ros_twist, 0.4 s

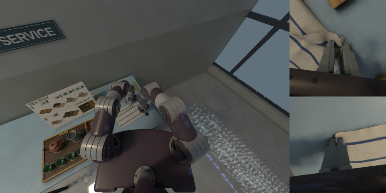R 414 14 13, 1 0 -100, -54 84 0, 2. L 532 129 15, 0 0 -100, 98 -19 0, 16. Base. Head 0 57. Camera 13 0 916, 54 0 -84, 0 -100 0

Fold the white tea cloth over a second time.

right_twist: {linear: {x: 0.000, y: 0.000, z: 0.000}, angular: {x: 0.00, y: 0.00, z: 0.00}}
right_gripper: {position: 0.002}
left_twist: {linear: {x: 0.005, y: 0.026, z: 0.001}, angular: {x: 0.00, y: 0.00, z: 0.00}}
left_gripper: {position: 0.016}
cmd_vel: {linear: {x: 0.000, y: 0.000}, angular: {z: 0.000}}
head: {pan: 0.00, tilt: 0.00}
